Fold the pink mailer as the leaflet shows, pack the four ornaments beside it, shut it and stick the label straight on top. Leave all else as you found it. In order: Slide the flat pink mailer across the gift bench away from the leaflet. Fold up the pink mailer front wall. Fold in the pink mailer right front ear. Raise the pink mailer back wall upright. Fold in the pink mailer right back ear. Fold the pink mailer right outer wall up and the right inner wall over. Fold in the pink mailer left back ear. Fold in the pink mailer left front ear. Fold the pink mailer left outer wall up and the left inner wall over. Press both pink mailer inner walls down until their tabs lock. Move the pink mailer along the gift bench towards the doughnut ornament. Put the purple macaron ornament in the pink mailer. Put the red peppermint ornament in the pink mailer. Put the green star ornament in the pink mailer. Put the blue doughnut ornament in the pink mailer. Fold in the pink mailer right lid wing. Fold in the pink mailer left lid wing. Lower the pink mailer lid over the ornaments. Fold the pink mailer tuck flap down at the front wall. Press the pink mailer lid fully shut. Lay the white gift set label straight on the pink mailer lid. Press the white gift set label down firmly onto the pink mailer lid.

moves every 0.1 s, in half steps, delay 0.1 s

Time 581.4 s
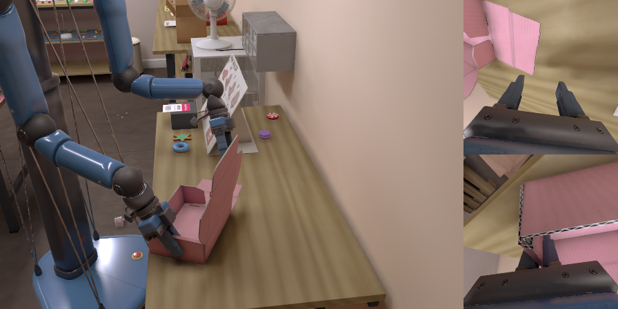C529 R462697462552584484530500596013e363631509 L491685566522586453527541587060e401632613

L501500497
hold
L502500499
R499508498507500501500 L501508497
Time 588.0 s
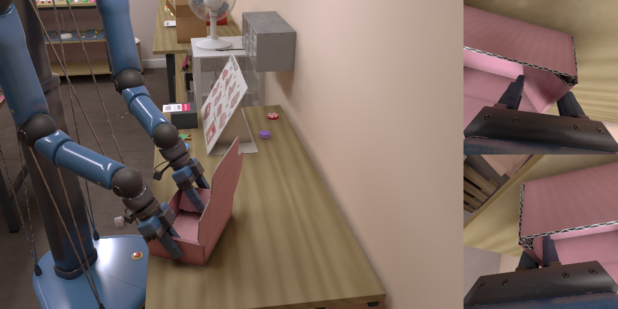C529 R462697460552584483531500595013e363631509 L475694511549584477530509595060e409629593

L500504500502500499500
hold
hold
L507506508506500499500
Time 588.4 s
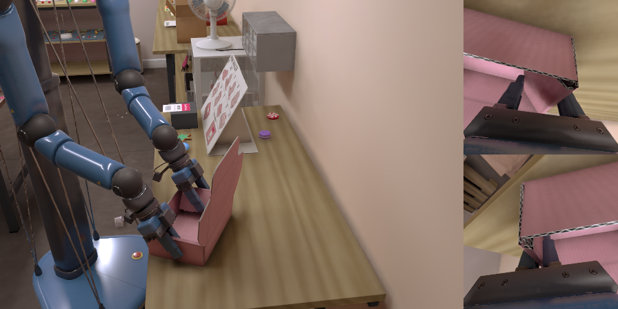C529 R462697460552584483531500595013e363631509 L475694511549584478530508595060e409629593

L512510514510500497470
L515510515510500497500
L515508515510500497500
L511506517508498498500
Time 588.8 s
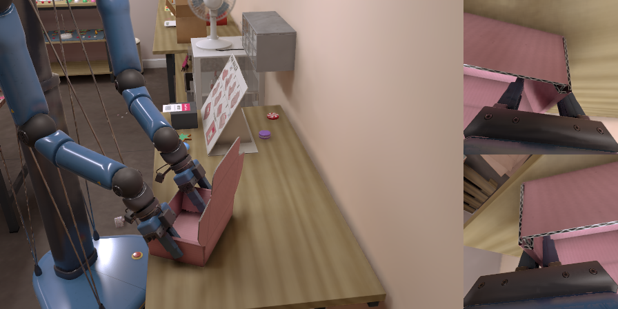C529 R462697460552584483531500595013e364631509 L477696514550585483530502595056e409628592

L508504514
hold
L503500505
L502500503502500499469
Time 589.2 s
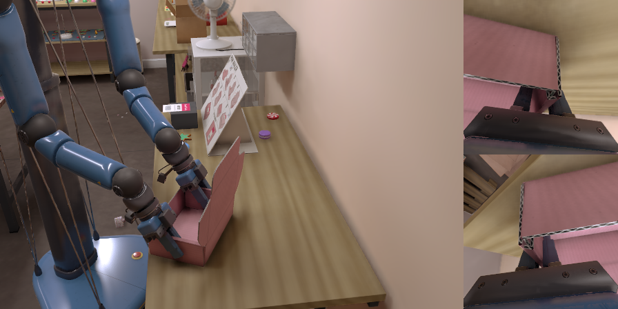C529 R462697460552583483531499595013e364631509 L478697516551585485529499596031e410628592

hold
hold
hold
hold
hold
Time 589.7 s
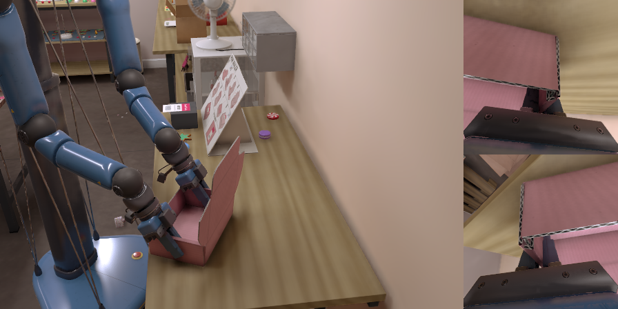C529 R462697460552583483531499595013e364631509 L478697516551585484530499595012e410628592

R496506493492498507500 L507500508508498498500
R496506489484498509500 L510498510516498496500
R496506484479496512500 L512500514520498496500
R496506480476496514500 L514500517526496493500
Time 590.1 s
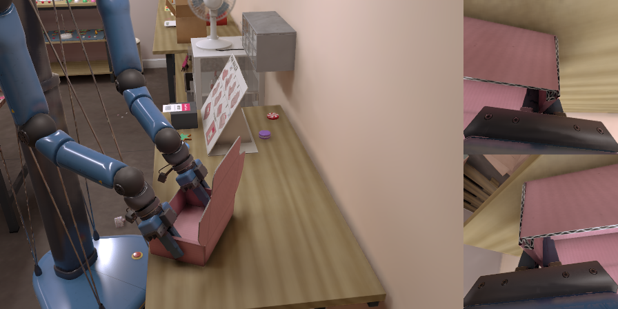C529 R462697460551584481531503595013e364631509 L479697516551585486531496595013e410628591

R495506478472498516500 L516502521529494491500
R493506474470498516500 L515502524529494491500
R489506476472498516500 L514500524527494492500
hold
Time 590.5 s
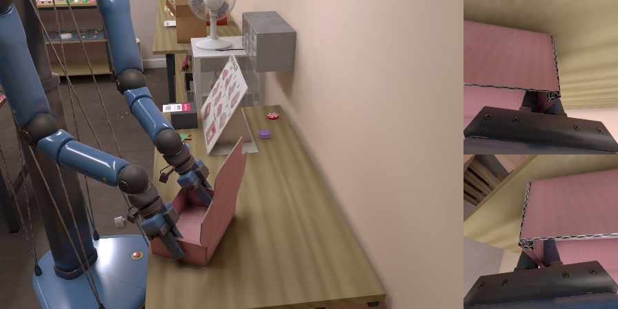C529 R463697459549584476530510595016e365631509 L480696516553585491532490594014e411627588

hold
hold
R488508479472498511518 L510506526524494486519
R488508479468498509500 L509508525527494483500
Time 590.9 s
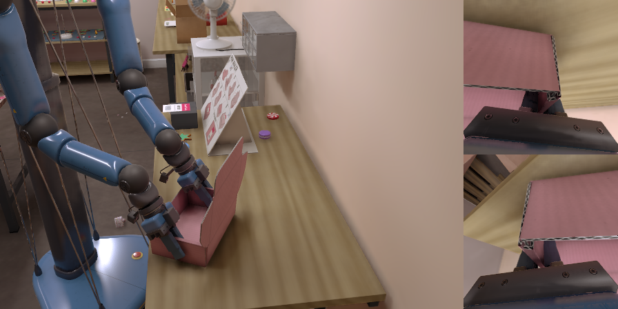C529 R463697459549583475530511595016e365631509 L480696516553584492532488594015e412627588

R489508481466498509500 L509506525527494483500
R489512481466498509500 L508506523529494482500
R491516489472498507500 L509512520530496479500
R496516489479498503500 L507506505523498483500
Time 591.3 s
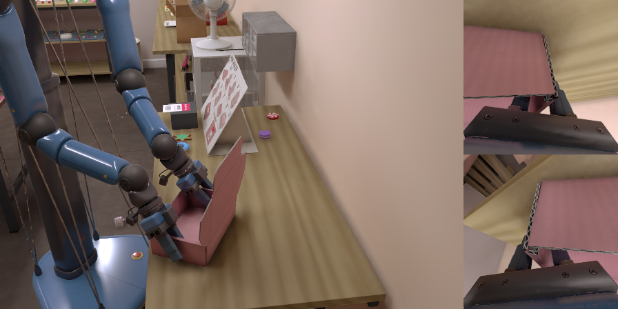C529 R462697458550580466528522593035e363631511 L481697518559581498531480593034e411626586

R495524491486500503500 L504516507515498490500
R495534491 L504528507
R495542491 L504538507
R495548491 L504540507
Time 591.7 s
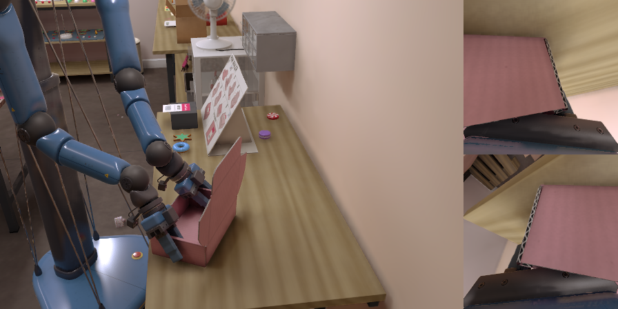C529 R462698458551576460528530591035e363631511 L481698517565576504528471591034e412625582

R495548491 L504538507
R495546491
hold
hold
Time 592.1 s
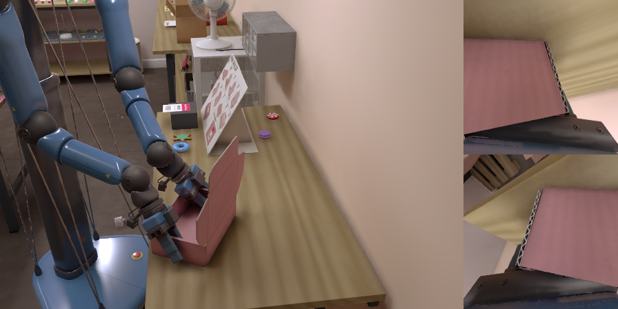C529 R462698458550577460526531592034e364631511 L481699517564577504529471591034e413624580

hold
R499534494509504495500 L506526503493498499500
R503526496518504492476 L506516499481498503477
R503516498522502490500 L507508496477498504500
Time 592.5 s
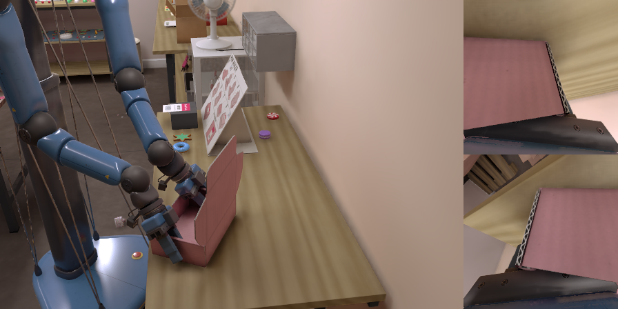C529 R462699459549579464527525593034e364631510 L481699517561579501529476592034e413625582

R506506499524500486500 L509498495474500503500
R508496498524498485500 L509492495472500504500
R509492500522496486500 L508486493474500503500
R502492499513498490500 L505488497486500499500
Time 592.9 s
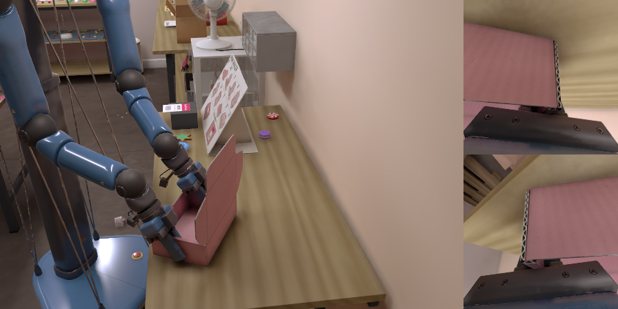C529 R463698459553582477530507595015e364631510 L481698515557581488530494595016e410628590

R497494504 L502494508496498497500
R494496531499496498500 L499496535
R494494558 L496496564499494498500
R494496572498494501500 L494496576
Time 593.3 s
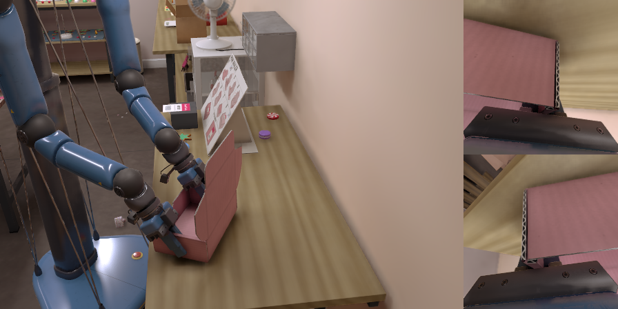C529 R464697464556581482530500595014e362631510 L481696519557580482530500595014e408629595

R494496572 L493494579500494500500
R494496572500494500500 L495494578502494499500
R493498570500494500500 L494496576502494499500
R493498570 L494496576
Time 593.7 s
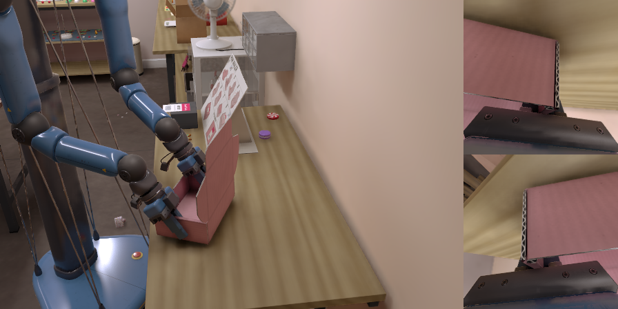C529 R463696478557581483529500596014e356632514 L479695534557580483529500596014e401632608

R494496572500494500500 L494494576500494500500
R494496572 L495494578
R494498567497494499500 L495496574502494499500
R495508540 L497506545
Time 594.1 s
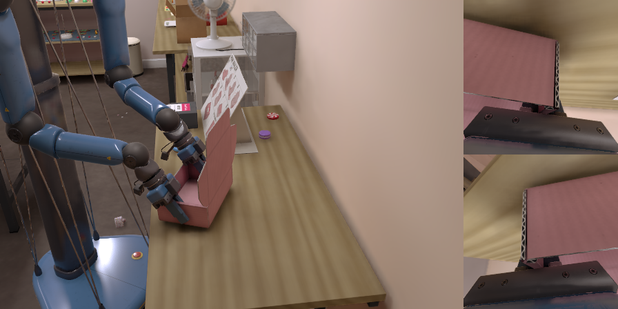C529 R462695496557581484527500596014e352632516 L477694552558580484527500596014e393632619

R495518512500496500516 L500516516500496500516
R496514500500496500500 L502512503
R496506497
hold
